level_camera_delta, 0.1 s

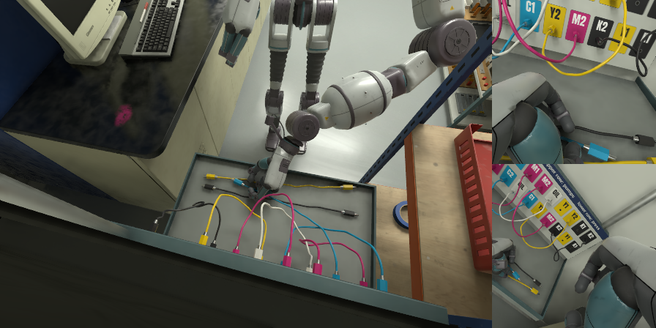R -60 402 513, -32 95 1, -24 -7 -97, 16, tips 24 33 133, 25 84 136, 9 55 93. L -43 727 300, -70 71 -5, -6 1 100, 6, tips 24 -39 133, 26 -77 136, 8 -54 93. Base. Camera 1539, -7 88 46, 100 7 0

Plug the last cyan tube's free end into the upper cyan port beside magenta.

R500500500500500500501t500500500i500501499m500500500 L492515494500502500501t500499500i500499500m500500500 B500500500
